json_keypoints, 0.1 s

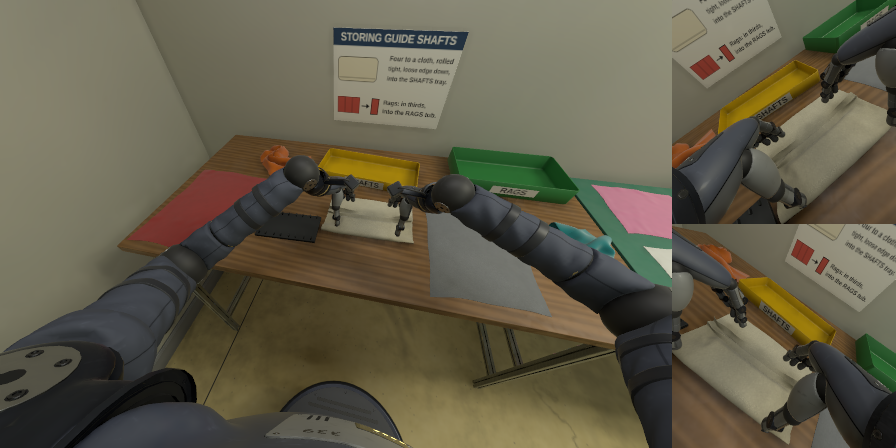R 591 -55 907, 2 20 -98, 98 20 6, 90, tips 15 -6 125, 21 99 125, 4 99 126, -13 99 122, -28 100 105. L 592 92 907, 1 -20 -98, -98 21 -5, 89, tips 15 6 124, 21 -99 126, 4 -99 125, -13 -100 122, -28 -99 105. Base. Head 12 48. Camera 127 17 1364, 65 14 -74, 21 -98 0
{"right": {"points": [589.6, -78.5, 1025.0, 537.7, -65.8, 904.3, 645.2, -43.5, 910.5], "thumb": [14.7, -5.7, 124.6], "index": [20.9, 99.2, 125.3], "middle": [4.0, 99.1, 125.5], "ring": [-12.6, 99.5, 121.8], "little": [-27.7, 99.7, 104.8]}, "left": {"points": [591.0, 116.1, 1024.5, 538.5, 103.3, 904.2, 645.5, 80.4, 909.8], "thumb": [14.9, 5.5, 124.4], "index": [21.0, -99.0, 125.9], "middle": [4.0, -99.0, 125.3], "ring": [-12.7, -100.2, 121.8], "little": [-28.0, -99.2, 105.1]}, "base": [0.0, 0.0, 0.000], "head": [0.212, 0.837]}

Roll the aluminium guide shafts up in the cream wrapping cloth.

{"right": {"points": [572.6, -78.2, 1024.8, 520.4, -65.5, 904.3, 627.7, -43.1, 910.2], "thumb": [14.8, -5.6, 124.6], "index": [20.9, 99.4, 125.3], "middle": [4.1, 99.3, 125.5], "ring": [-12.5, 98.8, 121.5], "little": [-27.7, 100.4, 104.9]}, "left": {"points": [574.2, 115.5, 1024.4, 521.7, 102.6, 904.2, 628.0, 79.8, 909.5], "thumb": [15.0, 5.4, 124.5], "index": [21.0, -98.9, 125.9], "middle": [4.1, -99.2, 125.3], "little": [-28.1, -99.9, 104.7]}, "base": [14.2, 0.0, 0.000]}
